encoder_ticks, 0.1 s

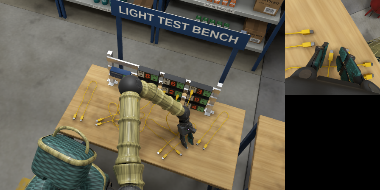R joints 101 -10 -39 97 -147 40 106, 582 -519 883, -43 -27 -86, -55 83 1, 36. Torso joints 822. Base. Camera -191 -264 2591, 54 4 -84, 11 -99 3
3201,1935,1604,3157,379,2499,3253,36,822,0,0,2048

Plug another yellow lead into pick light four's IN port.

3193,1924,1591,3158,401,2504,3234,36,822,0,0,2048
